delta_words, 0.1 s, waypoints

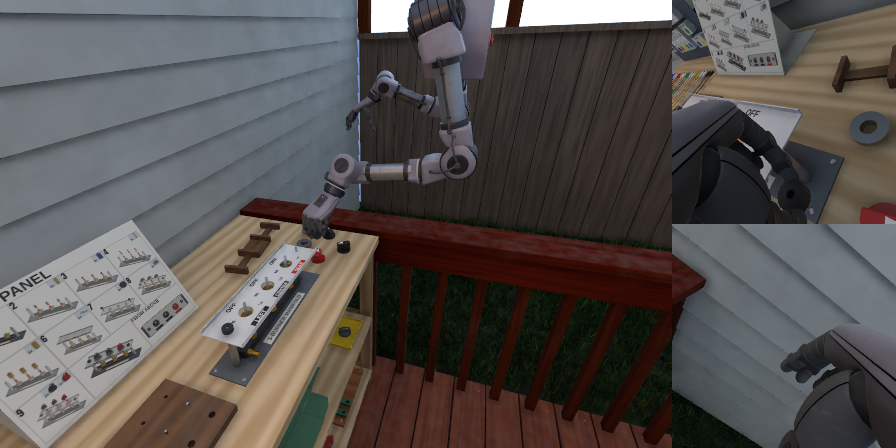R 94 400 1588, 0 100 0, -93 0 36, 96, tips 15 -12 123, 26 105 124, 5 106 125, -16 106 122, -40 102 103. L -83 553 922, 0 100 1, 83 0 56, 10, tips 14 -28 124, 22 -63 126, 5 -45 63, -12 -43 55, -28 -40 51. Base. Camera 686, -2 49 87, 100 4 0

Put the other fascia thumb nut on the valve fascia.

R right 0 tipaway 0t500500500 L left 18 up 11 near 22 tipnear 1 ccw 16 close 10t502489497i499511496m500500500r500500500l500501501 B500501500
